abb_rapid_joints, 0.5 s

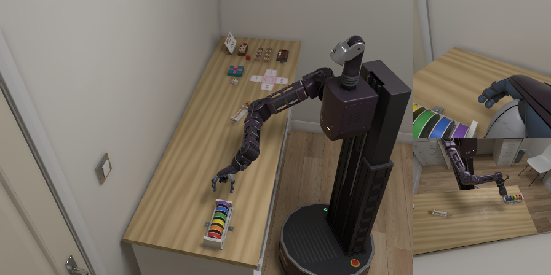R joints 65 11 -81 83 23 -73 115, 595 85 939, 21 44 -87, 88 -47 -2, 59, tips 13 5 104, 20 76 106, 5 77 105, -8 34 55, -18 33 50. Torso joints 717. Base. Camera 818 1215 2271, -11 -74 -67, -98 21 -7
MoveAbsJ [64.8,11.0,-80.9,83.0,23.3,-72.7,114.8], vmax, fine, tool0;
g_MoveTo 58.8;
Set_thumb [12.7,5.4,104.5];
Set_index [19.8,76.1,105.5];
Set_middle [5.4,77.4,105.2];
Set_ring [-8.0,33.8,55.5];
Set_little [-17.9,32.9,50.2];
Set_torso [716.6];
Set_base [0.0,0.0,0.0];

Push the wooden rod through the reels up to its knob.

MoveAbsJ [74.6,31.8,-93.7,106.1,34.3,-73.4,125.5], vmax, fine, tool0;
g_MoveTo 42.1;
Set_thumb [12.6,16.5,104.4];
Set_index [19.8,68.8,105.7];
Set_middle [5.4,67.7,105.3];
Set_ring [-8.0,33.8,54.3];
Set_little [-17.4,32.8,49.6];
Set_torso [715.4];
Set_base [0.0,0.1,0.0];
